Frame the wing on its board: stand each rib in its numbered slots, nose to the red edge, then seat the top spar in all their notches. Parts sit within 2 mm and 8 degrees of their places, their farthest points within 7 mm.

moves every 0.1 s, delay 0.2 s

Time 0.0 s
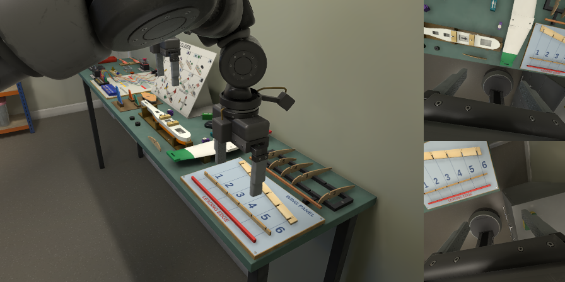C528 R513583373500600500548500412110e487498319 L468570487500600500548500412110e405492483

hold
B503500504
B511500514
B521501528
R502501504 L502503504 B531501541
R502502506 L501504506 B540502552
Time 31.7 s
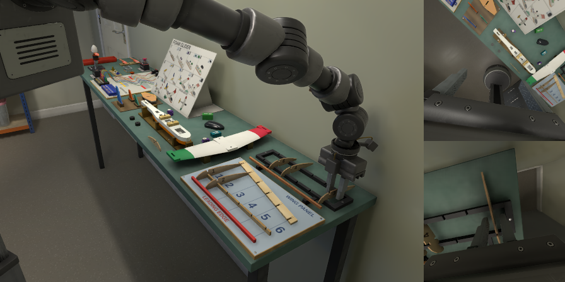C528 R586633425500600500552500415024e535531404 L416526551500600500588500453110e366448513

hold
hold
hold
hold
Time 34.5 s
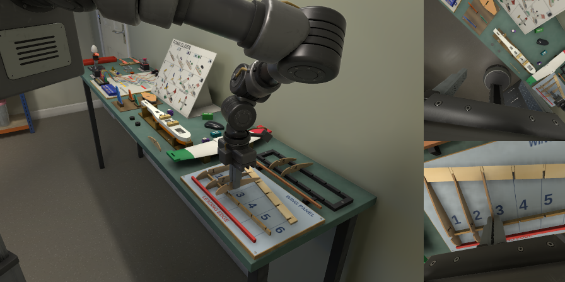C528 R518628427500600499552499415002e542525382 L417526551500600500588500453110e366448513

hold
R500501500
R500502500
R500503500
R500504500
R499505500
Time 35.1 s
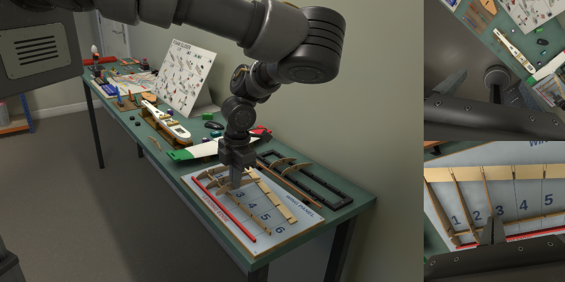C528 R518628427500600499552500415002e542525382 L416526551500600500588500453110e366448513

R499506500
R500506499
R500506499
R500505500
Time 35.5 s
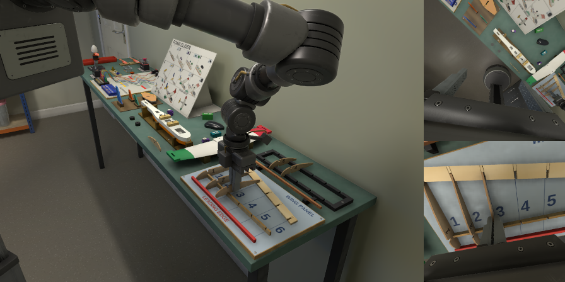C528 R517630427500600499552500415002e542526383 L416526551500600500588500453110e366448513

hold
hold
R500500500500500500522
hold
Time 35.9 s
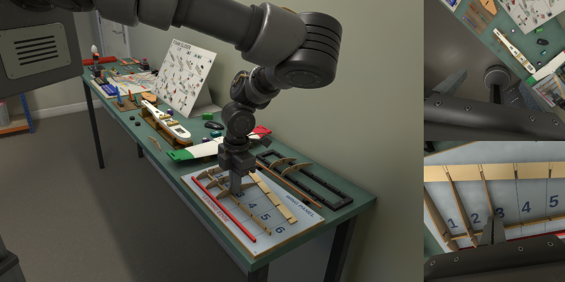C528 R518632427500600499552500415002e541527383 L416526551500600500588500453110e366448513

hold
hold
hold
hold
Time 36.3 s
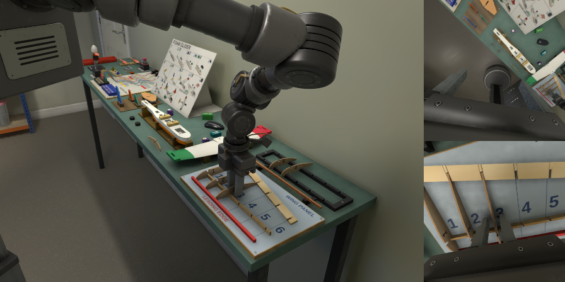C528 R518632427500600499552500415024e541527383 L416526551500600500588500453110e366448513

hold
R500491500
R501482501e504488499
R507474505e506482499
R516474509
R530482518
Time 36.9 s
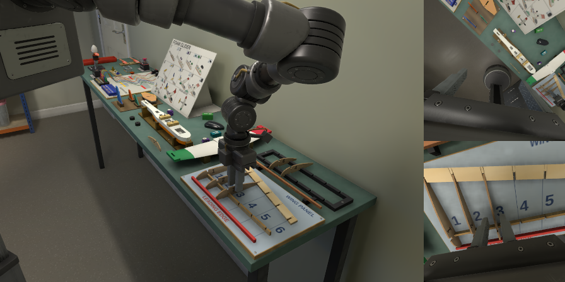C528 R519626428500600500552500415024e543523382 L417526551500600500588500453110e366448513

R541492525
R548499529
R549500530
R549500530500499500500
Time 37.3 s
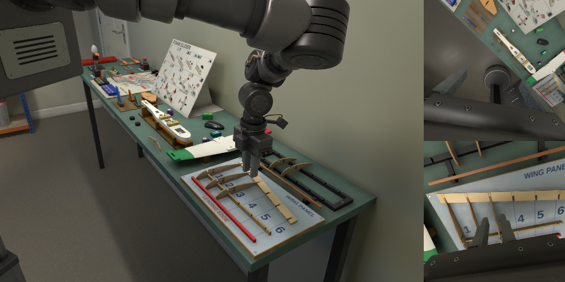C528 R531621435500600499552500415024e543520384 L416526551500600500588500453110e366448513

R549500530e493499532
R548499529e491498537
R547500529e486500541
R542502525e483505544
